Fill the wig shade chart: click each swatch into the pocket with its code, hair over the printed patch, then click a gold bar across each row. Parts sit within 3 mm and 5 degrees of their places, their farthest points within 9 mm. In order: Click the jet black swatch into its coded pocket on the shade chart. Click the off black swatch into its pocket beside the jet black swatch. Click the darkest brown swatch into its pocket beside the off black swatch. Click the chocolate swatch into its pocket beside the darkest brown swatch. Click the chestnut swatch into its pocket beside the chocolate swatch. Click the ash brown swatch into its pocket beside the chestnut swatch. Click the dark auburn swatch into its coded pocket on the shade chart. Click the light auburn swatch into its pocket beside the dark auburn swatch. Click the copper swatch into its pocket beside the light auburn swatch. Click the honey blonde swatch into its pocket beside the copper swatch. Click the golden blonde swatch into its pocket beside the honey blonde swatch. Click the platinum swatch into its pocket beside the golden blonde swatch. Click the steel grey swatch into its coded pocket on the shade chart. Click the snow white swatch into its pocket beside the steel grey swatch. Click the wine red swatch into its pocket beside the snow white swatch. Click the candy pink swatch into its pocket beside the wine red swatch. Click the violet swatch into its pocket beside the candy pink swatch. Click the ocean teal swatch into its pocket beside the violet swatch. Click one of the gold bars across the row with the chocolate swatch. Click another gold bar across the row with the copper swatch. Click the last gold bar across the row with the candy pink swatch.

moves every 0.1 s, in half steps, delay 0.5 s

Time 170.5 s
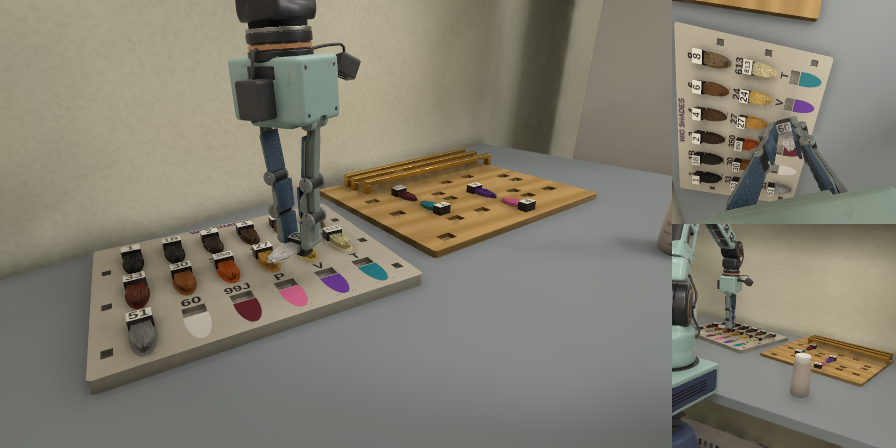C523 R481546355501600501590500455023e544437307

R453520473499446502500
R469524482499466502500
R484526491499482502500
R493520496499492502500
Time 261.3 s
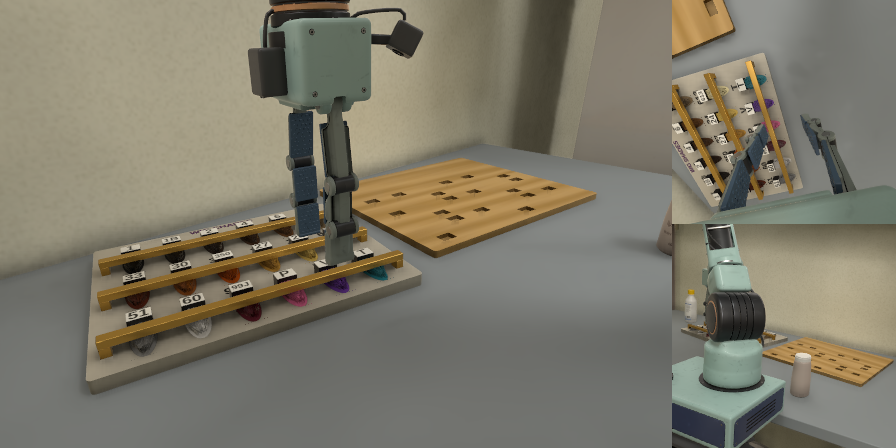C523 R493540341499600500547500411060e572440317

hold
hold
hold
hold
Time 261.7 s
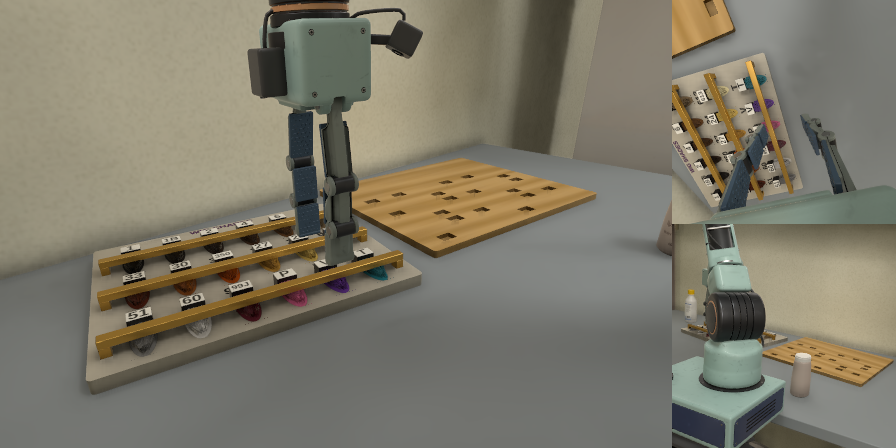C523 R493540341499600500547500411060e572440317

hold
hold
hold
hold
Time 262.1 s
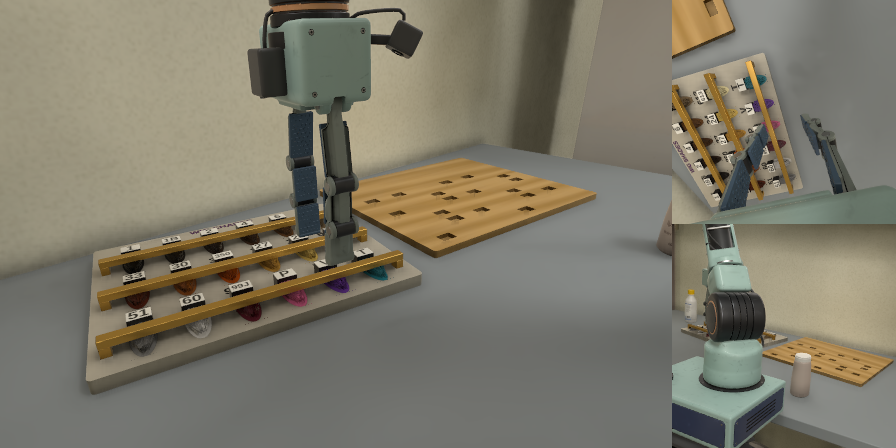C523 R493540341499600500547500411060e572440317

done
